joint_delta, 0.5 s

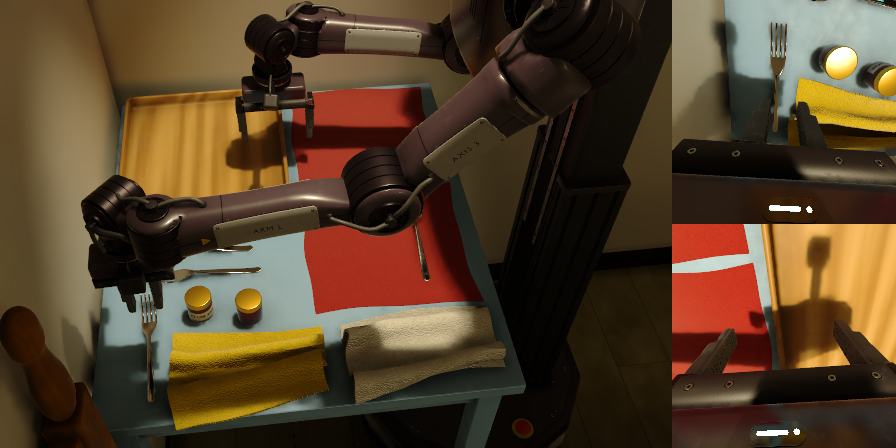R joints -6 -8 5 105 -40 -101 -57, 409 -180 83, 0 0 -100, 100 0 0, 110. L joints 42 2 2 48 -44 -89 -47, 631 205 112, 1 0 -100, -100 -4 -1, 29. Torso joints 833. Base. Camera 425 891 1039, -8 -65 -75, -99 12 0

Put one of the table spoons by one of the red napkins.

L558533387291628700431497 B500500500
